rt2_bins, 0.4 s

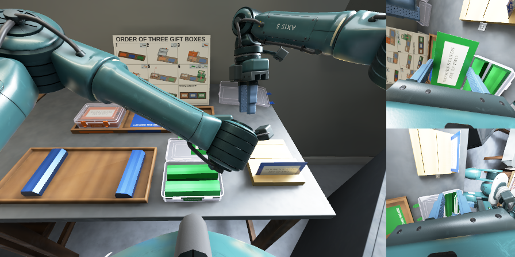R 493 -147 195, -48 -6 -87, -84 -23 48, 30. L 429 -56 138, 71 0 -70, -70 0 -71, 80. Base. Head 0 43. Camera 112 0 476, 73 0 -68, 0 -100 0

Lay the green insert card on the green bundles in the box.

0 139 130 121 141 111 183 186 115 140 113 127 182 129 77 128 128 128 128 128
